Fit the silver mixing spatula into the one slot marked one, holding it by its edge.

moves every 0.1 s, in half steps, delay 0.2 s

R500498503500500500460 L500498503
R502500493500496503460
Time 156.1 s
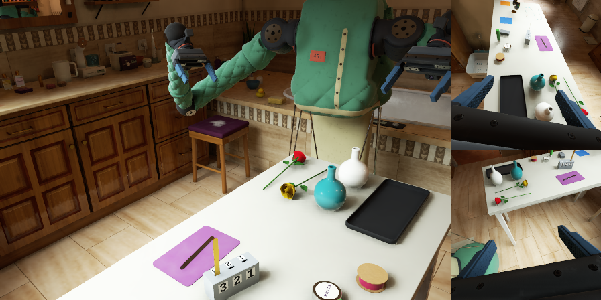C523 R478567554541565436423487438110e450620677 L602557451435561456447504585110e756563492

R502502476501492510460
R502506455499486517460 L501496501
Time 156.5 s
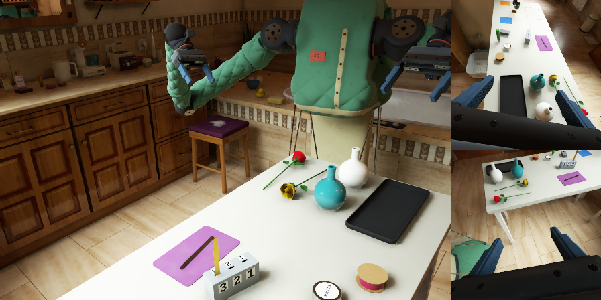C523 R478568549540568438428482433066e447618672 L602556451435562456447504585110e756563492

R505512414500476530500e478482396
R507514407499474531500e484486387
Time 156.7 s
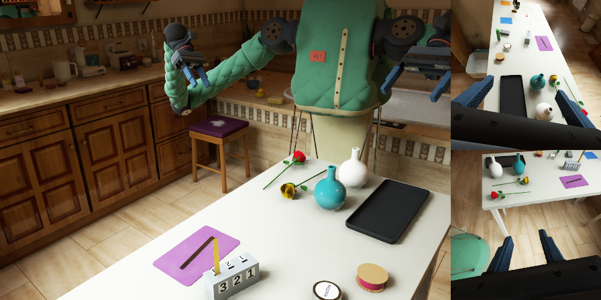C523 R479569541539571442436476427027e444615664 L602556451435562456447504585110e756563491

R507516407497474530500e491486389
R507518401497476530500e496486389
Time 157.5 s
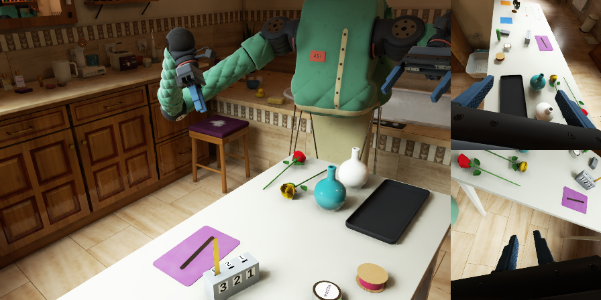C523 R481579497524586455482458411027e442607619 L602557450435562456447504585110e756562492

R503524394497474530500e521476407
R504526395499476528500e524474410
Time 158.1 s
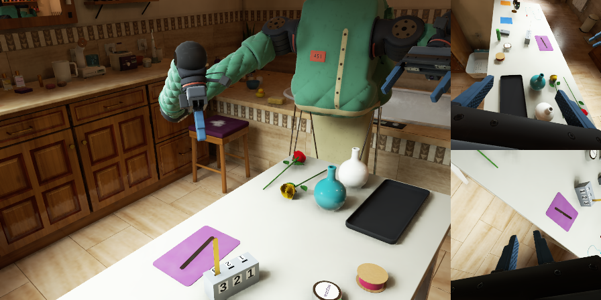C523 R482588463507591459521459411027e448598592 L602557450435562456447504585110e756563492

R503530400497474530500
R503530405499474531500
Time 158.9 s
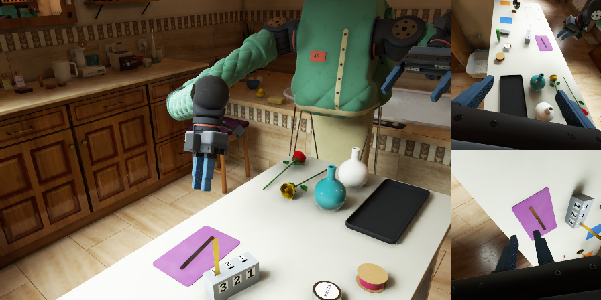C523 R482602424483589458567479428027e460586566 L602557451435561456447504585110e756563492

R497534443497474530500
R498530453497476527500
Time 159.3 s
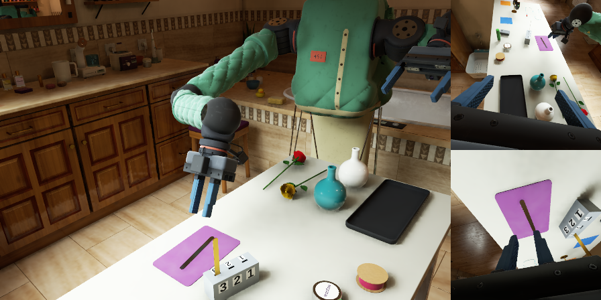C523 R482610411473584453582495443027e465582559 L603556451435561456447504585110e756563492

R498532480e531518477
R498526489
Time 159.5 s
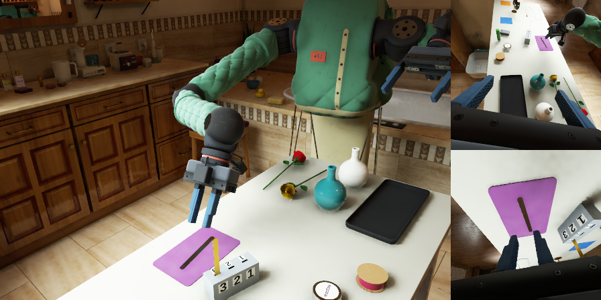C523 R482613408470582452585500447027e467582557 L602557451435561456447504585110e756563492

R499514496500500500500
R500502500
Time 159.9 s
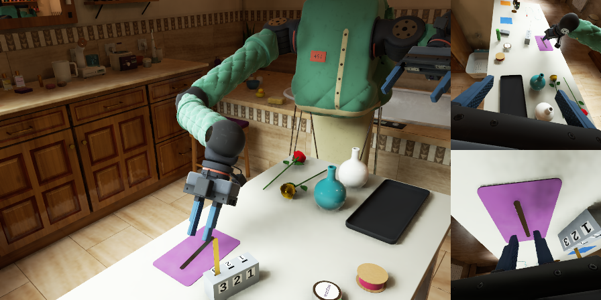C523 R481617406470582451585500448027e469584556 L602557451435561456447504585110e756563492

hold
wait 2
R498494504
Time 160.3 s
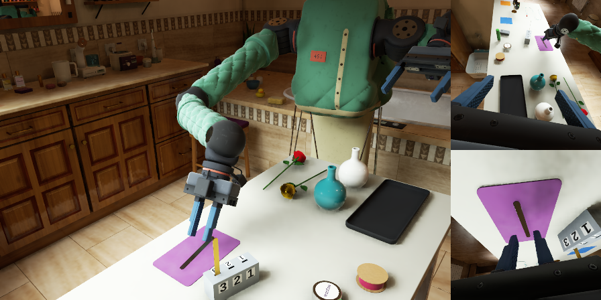C523 R481617406470582451585500448027e469584556 L602557451435561456447504585110e756563492

hold
R498494504
hold
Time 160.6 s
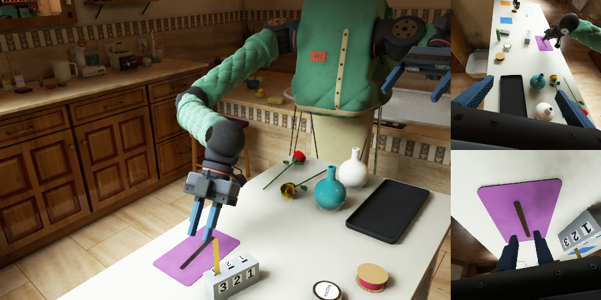C523 R481617406470582451585500448027e469584556 L602557451435561456447504585110e756563492

hold
R499510499500500500497
R496522496
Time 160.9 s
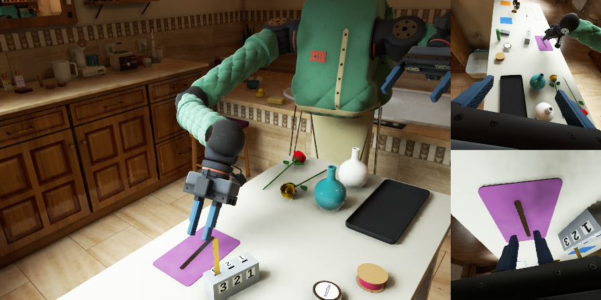C523 R481617406470582451585500448027e469584556 L602556451435561456447504585110e756563492

R496528496
R497524497500500500497
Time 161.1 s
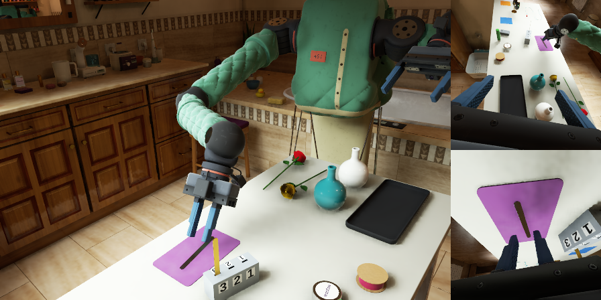C523 R481620405470582452585501448024e470585555 L603556451435561456447504585110e756563492

R500516500
R499510501500500500497
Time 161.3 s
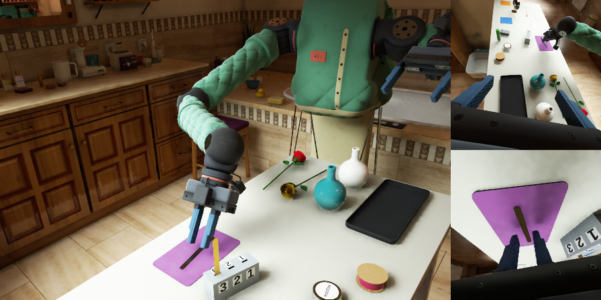C523 R480623405470582452585501448021e470586555 L602557450435561456447504585110e756563492

hold
R500500503499500499497
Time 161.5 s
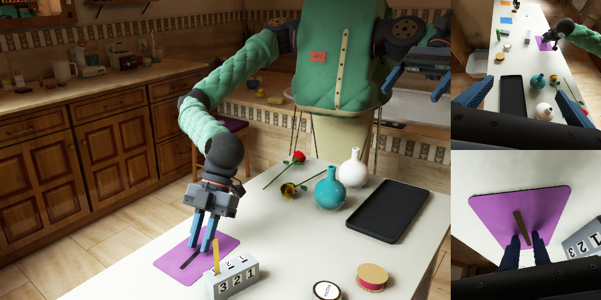C523 R480624404470582452585501448018e471586555 L602556451435561456447504585110e756563492

R500500503
R500500503500500500497
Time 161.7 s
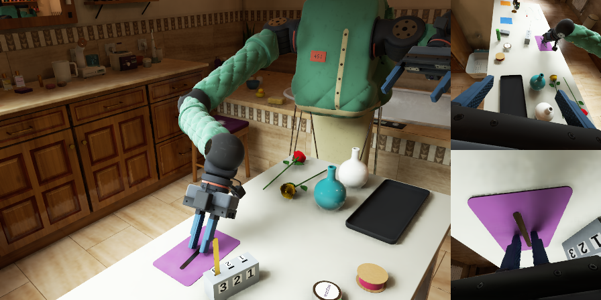C523 R480624404470582451585500448015e471586555 L603556451435561456447504585110e756563492

hold
R500500503500500500497
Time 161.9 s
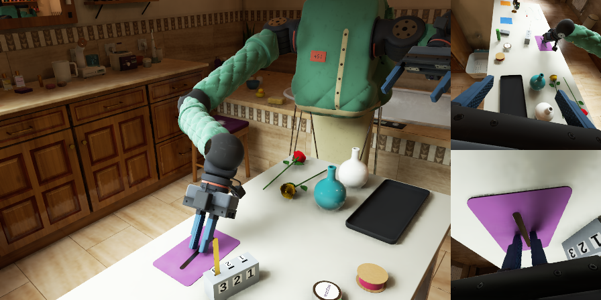C523 R480624404470582451585500448012e471586555 L602556451435561456447504585110e756563492

hold
R500500503500500500497
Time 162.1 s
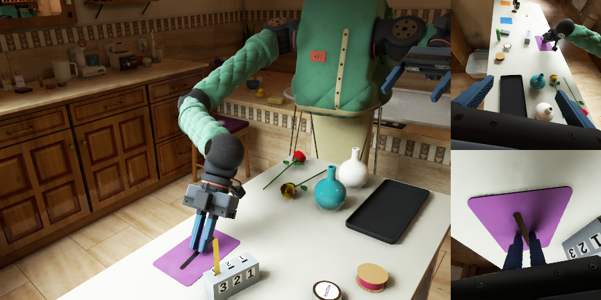C523 R480624404470582451585500448009e471586555 L603557451435561456447504585110e756563492

hold
hold
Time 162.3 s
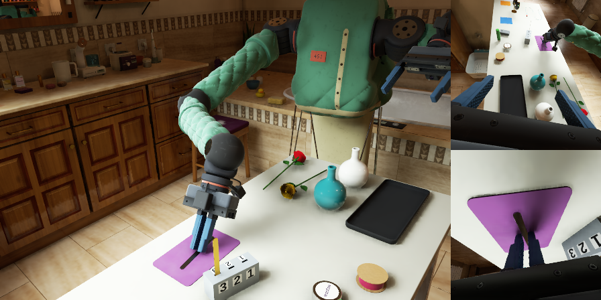C523 R480624404470582451585500448009e471586555 L602557451435561456447504585110e756563492

R500494503500500500495
R500486503
R503474500500504494500
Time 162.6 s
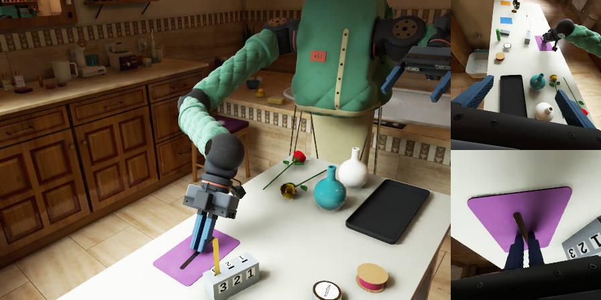C523 R480624404470582451585500448009e470586555 L602557451435561456447504585110e756563492

R507466499500510489500
R511462498501516480500
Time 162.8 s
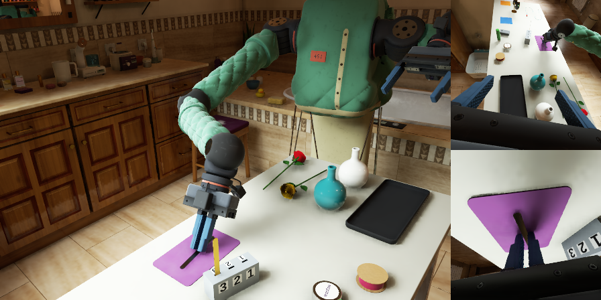C523 R480623404470582452585500447009e470585555 L602557450435561456447504585110e756563492

R514462495500522473500
R517462492500524470500
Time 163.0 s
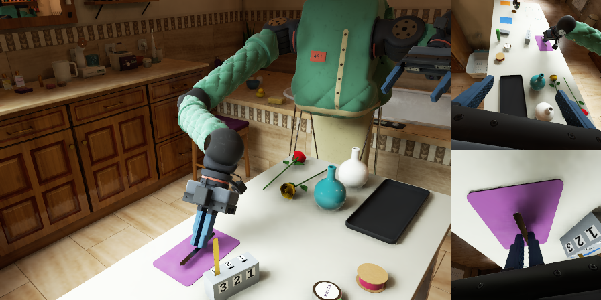C523 R481620404472584453582496444009e471584553 L602556451435561456447504585110e756563492

R519464491500526470500e540498466
R519466491500526470500
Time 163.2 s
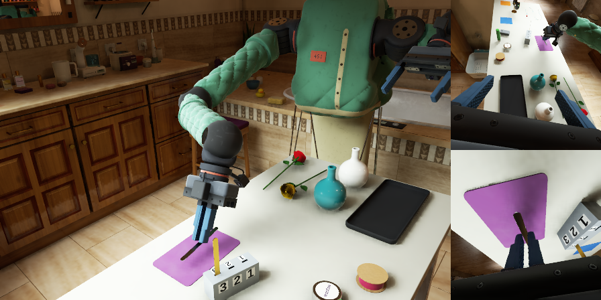C523 R483616403477586455577487437009e473583551 L603556451435561456447504585110e756563492

R522468491500524470500
R519466491500524473500
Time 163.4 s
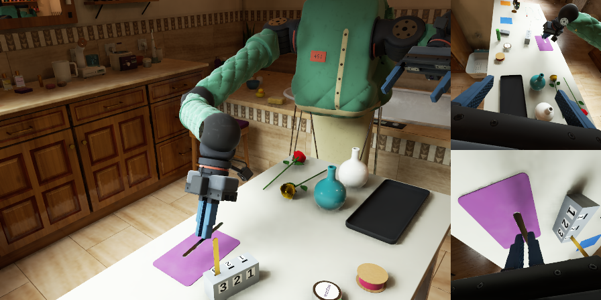C523 R485612402483589457568479430009e476583549 L602557451435561456447504585110e756563492

R520468490500526470500
R522468488500526470500
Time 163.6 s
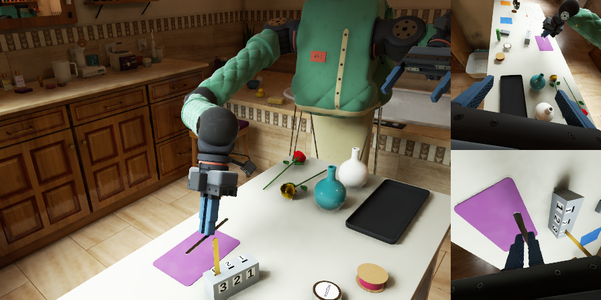C523 R487609400488590458559473424009e478582547 L602557451435561456447504585110e756563491

R520470490500524470500
R520472490500524470500
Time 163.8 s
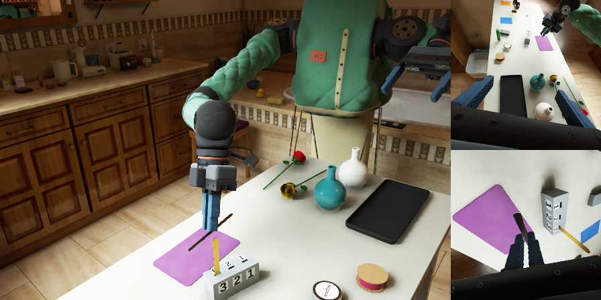C523 R489606399495591459548467419009e481581545 L602556451435561456447504585110e756563492

R520474490500524470500
R519474488500526470500
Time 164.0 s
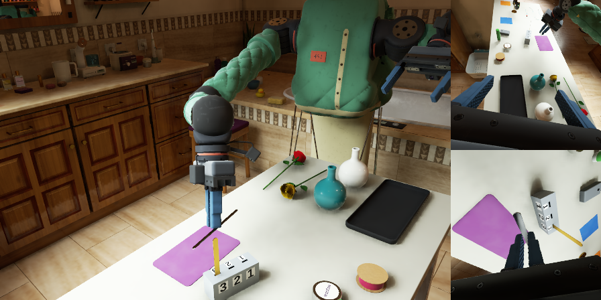C523 R492604397501592460537462415009e483581543 L603557451435561456447504585110e756563491

R519476488500526470500
R519478488500524470500
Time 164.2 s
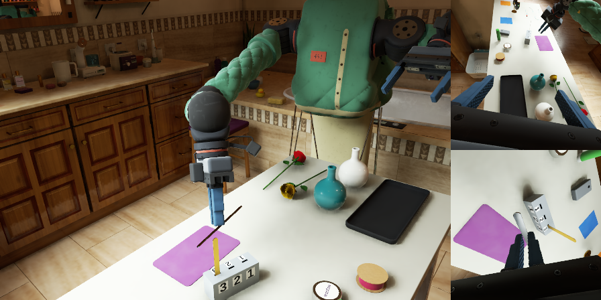C523 R494601396507591459525459412009e485580541 L602557451435561456447504585110e756563491

R517478489500524470500e536500477
R519480488500526470500
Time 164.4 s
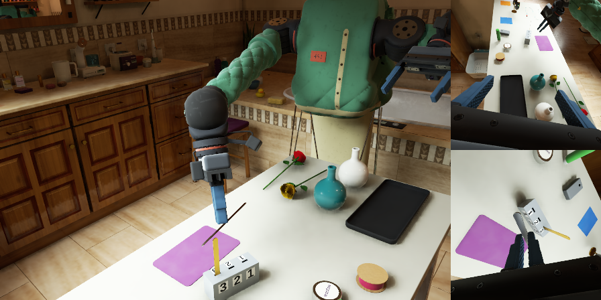C523 R496599394513590459512457410009e487580540 L603557451435561456447504585110e756563491

R517482489500526470500
R516484491498524472500
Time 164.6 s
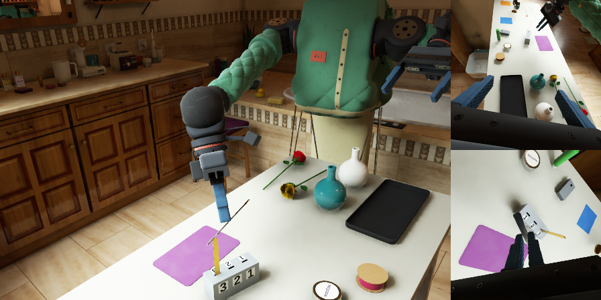C523 R498597393519588457499457410009e489581539 L602557451435561456447504585110e756563491

R516486491500524470500
R513488491500526470500
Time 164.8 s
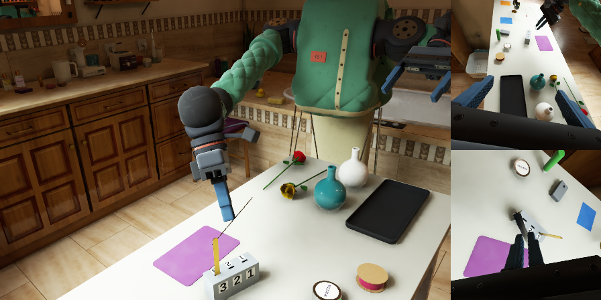C523 R499596391524586455486458411009e490582538 L603557451435561456447504585110e756563491

R513488491500526470500
R509490492500526470500
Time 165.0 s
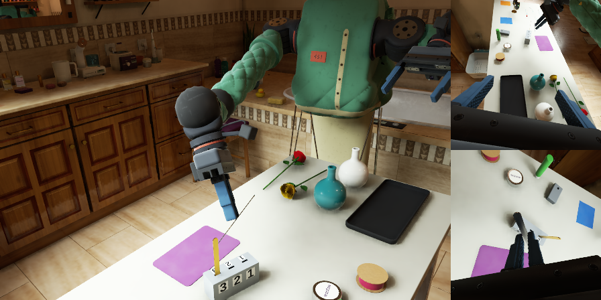C523 R501595390529583453473460412009e492583538 L602556451435561456447504585110e756563491

R509490492500524470500
R507494493500524470500
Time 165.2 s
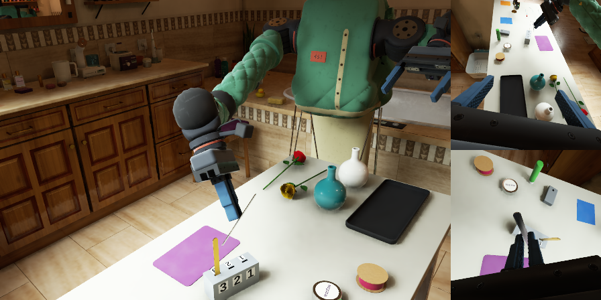C523 R502594388534580450461463416009e493585538 L603557451435561456447504585110e756563491

R507496493500526470500
R506498495500526470500e526522495
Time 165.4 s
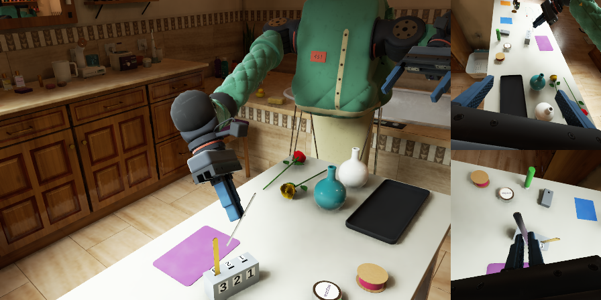C523 R503594387537576447450468419009e494587538 L603556451435561456447504585110e756563491

R504498496500526470500
R503502497500524470500
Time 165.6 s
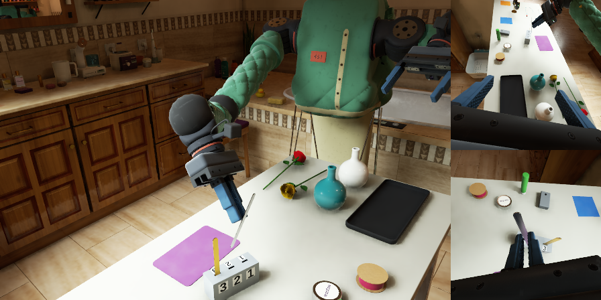C523 R504593386540572443439475425009e495590539 L602556451435561456447504585110e756563491

R499502499498524472500
R497504500498522474500
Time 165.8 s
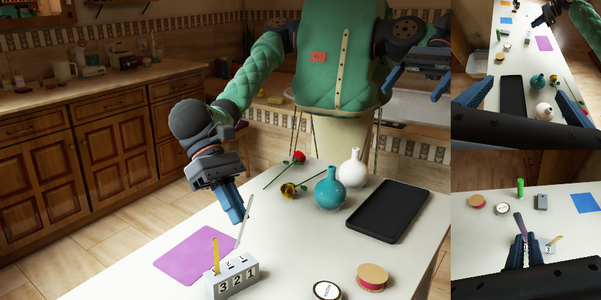C523 R504594386542567439430482431009e496594540 L603557451435561456447504585110e756563491

R499502501499518479500
R499506501499514482500
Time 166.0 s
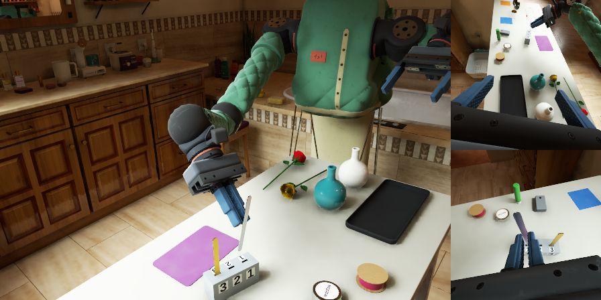C523 R504595385544563436423489437009e497598541 L603557451435561456447504585110e756563491

R500508500501512486500
R500510503500508492500
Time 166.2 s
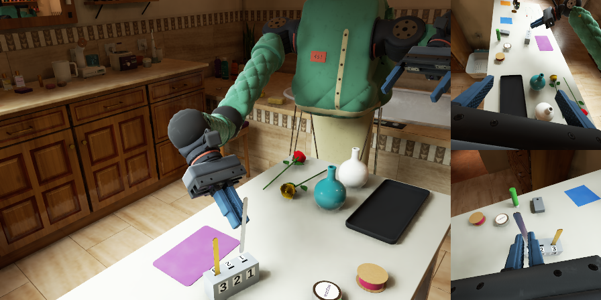C523 R504595385544560433419495442009e498600542 L602556451435561456447504585110e756563491

R503506503
R500502503
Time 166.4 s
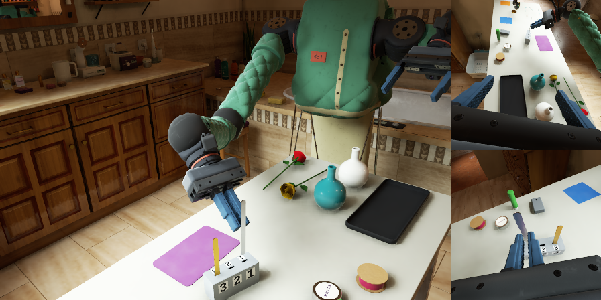C523 R504597385544558431416499445009e498602543 L603556451435561456447504585110e756563491

hold
hold
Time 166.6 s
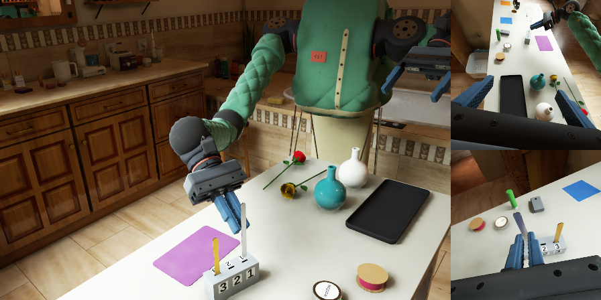C523 R504598385544557431416500446009e499602543 L602557451435561456447504585110e756563491

hold
hold
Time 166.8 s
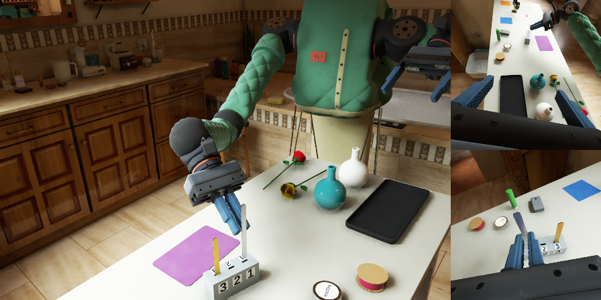C523 R504598385544558431416500446009e499602543 L602556451435561456447504585110e756563491

R500498503
R500502503
R500504503
R500502503
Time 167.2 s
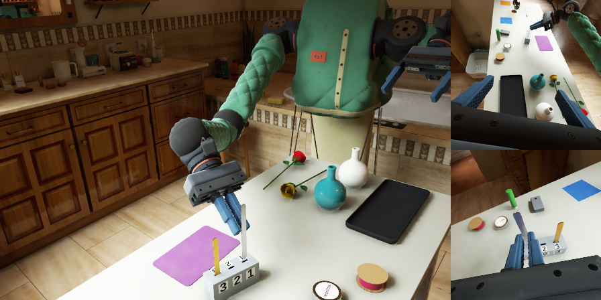C523 R504599385544558431416500446009e499602543 L602556451435561456447504585110e756563491

R500502503
R500504503
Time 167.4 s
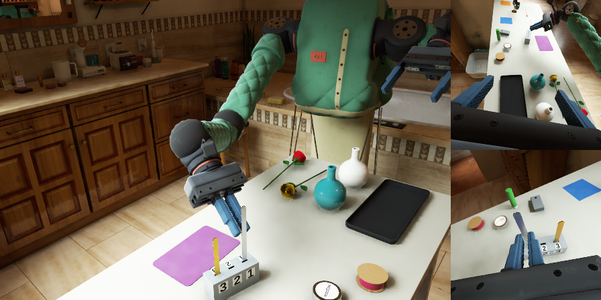C523 R504599384544558431416500446009e499602543 L602557451435561456447504585110e756563491

hold
hold
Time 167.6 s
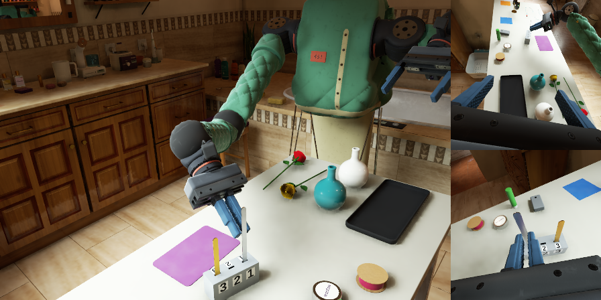C523 R504600384544558431416500446009e499603543 L603556451435561456447504585110e756563491

hold
R498502504
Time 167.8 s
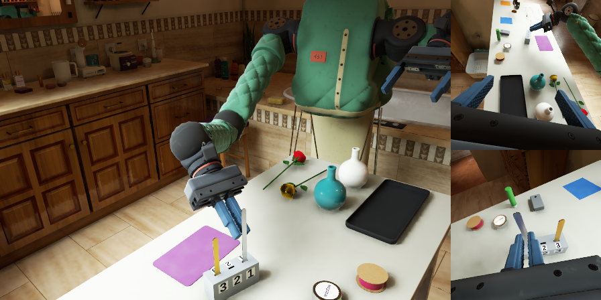C523 R504600384544558431416500446009e499603543 L602557451435561456447504585110e756563491

R498510504
R500520503
R500526503e519502491
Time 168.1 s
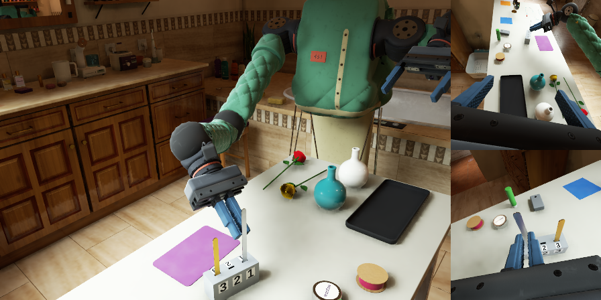C523 R504601384544558431416500446009e499603543 L603556451435561456447504585110e756563491

R500526503
R500524503
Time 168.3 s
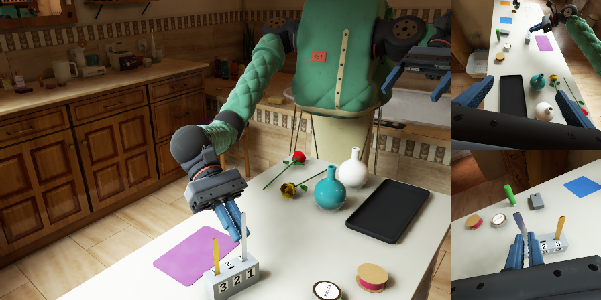C523 R504604384544557431416499446009e500605544 L602556451435561456447504585110e756563491

R500514503
R500508503
